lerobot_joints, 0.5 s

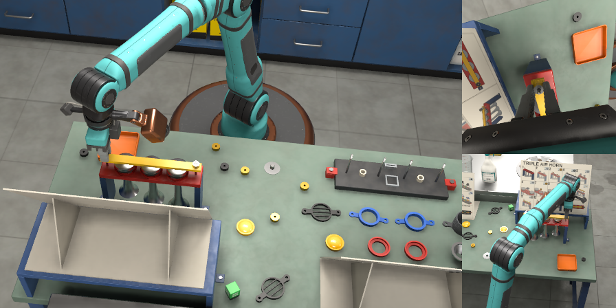R joints 34 11 79 0 89 -119, 648 -401 208, 0 0 -100, -100 9 0, 17. Camera 1609 -147 1374, -64 4 -77, 0 100 5
{"j1.pos": 34.3, "j2.pos": 11.1, "j3.pos": 79.4, "j4.pos": -0.1, "j5.pos": 89.4, "j6.pos": -119.1, "grip.pos": 15}

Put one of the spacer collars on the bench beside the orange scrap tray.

{"j1.pos": 34.3, "j2.pos": 11.4, "j3.pos": 76.5, "j4.pos": -0.1, "j5.pos": 92.0, "j6.pos": -119.1, "grip.pos": 9}
